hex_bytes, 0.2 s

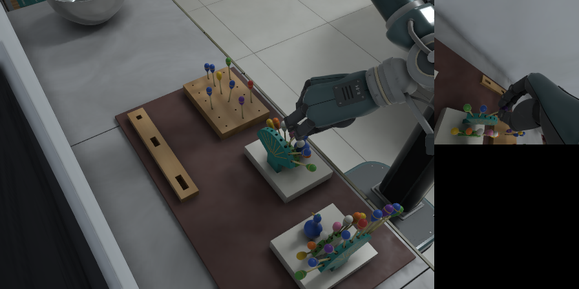R 145 510 428, -25 91 33, -95 -18 -25, 3, tips 16 39 124, 24 55 125, 7 57 125, -10 43 56, -22 41 51. Base. Camera 1585, 0 79 62, 100 0 0

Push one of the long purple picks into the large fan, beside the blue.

8047FC827800800800FFF800800800800800800800800800800800800800800800800800800
